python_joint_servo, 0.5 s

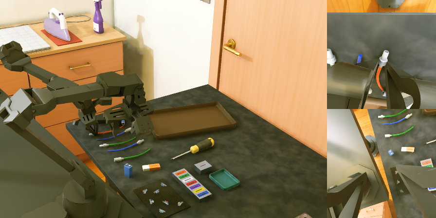R joints -8 -35 129 17 88 91, 233 -432 1023, 0 30 -95, 99 -16 -5, 56. L joints 69 58 44 -15 66 51, 334 -91 815, 31 -11 -95, 37 93 2, 13. Camera -416 -1369 1751, 57 66 -49, 76 -65 2
right.servo_j([-0.137, -0.616, 2.260, 0.304, 1.539, 1.589])
right.gripper.move(0.056)
left.servo_j([1.196, 1.010, 0.769, -0.270, 1.159, 0.896])
left.gripper.move(0.013)

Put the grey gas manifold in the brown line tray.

right.servo_j([0.144, -0.485, 2.195, 0.221, 1.538, 1.620])
left.servo_j([1.196, 0.944, 0.764, -0.247, 1.236, 0.854])
left.gripper.move(0.003)
